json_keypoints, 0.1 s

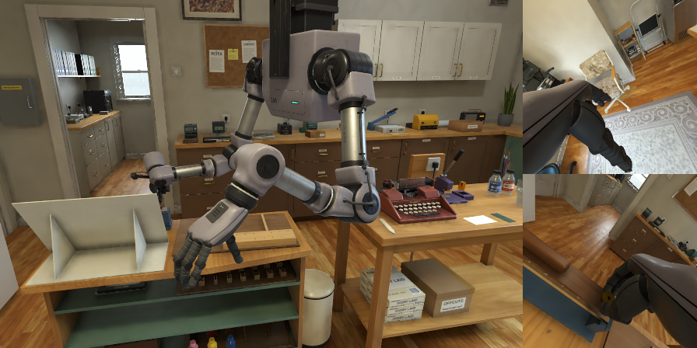R 430 -441 968, 1 0 -100, -29 -96 0, 18, tips 15 29 124, 22 62 125, 5 63 125, -12 43 55, -28 40 50. L 489 350 1126, 0 0 -100, -100 0 0, 96, tips 15 12 123, 26 -105 124, 5 -106 125, -16 -106 122, -40 -102 103. Base. Camera 666 854 1478, -48 -83 -30, -86 50 -1
{"right": {"points": [428.5, -441.1, 1088.2, 435.0, -422.7, 968.2, 424.0, -459.5, 968.1], "thumb": [14.6, 29.1, 123.9], "index": [21.8, 61.6, 125.2], "middle": [5.0, 63.3, 124.6], "ring": [-11.8, 42.6, 55.3], "little": [-27.7, 40.1, 50.3]}, "left": {"points": [488.2, 350.2, 1245.6, 430.5, 350.2, 1125.5, 546.5, 350.3, 1125.8], "thumb": [15.0, 12.0, 123.1], "index": [25.9, -105.4, 124.4], "middle": [5.0, -106.2, 125.3], "ring": [-16.1, -106.4, 121.7], "little": [-39.7, -102.0, 103.2]}, "base": [0.0, 0.0, 0.000]}

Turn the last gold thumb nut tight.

{"right": {"points": [428.6, -440.8, 1088.2, 439.1, -425.7, 968.1, 417.2, -456.1, 968.2], "thumb": [14.1, 28.4, 123.9], "index": [21.7, 62.5, 125.1], "middle": [5.0, 63.8, 125.1], "ring": [-11.6, 42.6, 55.2], "little": [-27.3, 39.3, 50.8]}, "left": {"points": [487.9, 350.5, 1245.5, 430.1, 350.3, 1125.4, 546.1, 350.4, 1125.6], "thumb": [15.0, 11.9, 123.1]}}
